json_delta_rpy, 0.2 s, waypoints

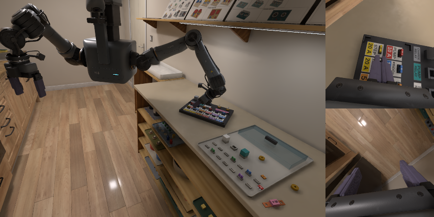R 566 -113 279, 0 0 -100, 0 100 0, 94. L 87 612 65, -28 -58 -77, -90 44 0, 4. Base. Camera 1123 503 572, -88 -9 -47, -13 99 5

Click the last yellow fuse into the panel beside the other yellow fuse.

{"left": {"position": {"x": 0.4, "y": 0.3, "z": -5.4}, "rotation": {"roll": 0.2, "pitch": -0.2, "yaw": 0.0}, "grip": 0.00}}
